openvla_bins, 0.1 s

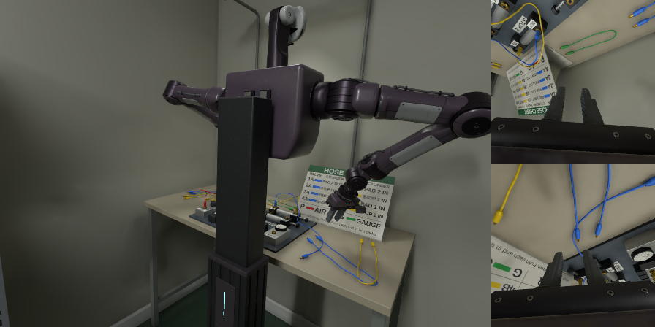R 351 220 1000, -18 79 58, -95 2 -32, 30. L 56 -17 1390, 67 71 20, -10 -18 98, 24. Base. Camera 1339, 4 -99 -16

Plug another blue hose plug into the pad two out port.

122 130 130 135 130 129 69 128 128 128 128 128 128 55 128 128 128
